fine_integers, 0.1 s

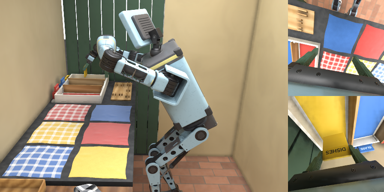R 679 -566 947, 53 0 -84, -1 100 0, 79. L 431 -30 1066, 0 0 -100, 0 100 0, 110. Base. Camera 235 1660 1569, -2 -93 -36, -100 1 3
67892,-56634,94696,-76,25771,9,7921,43123,-2950,106604,-28,31410,-12,11000,0,0,0

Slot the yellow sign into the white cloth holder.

67888,-56697,94666,-72,25772,16,6926,43111,-3014,106603,-24,31422,-4,11000,5638,-250,-1
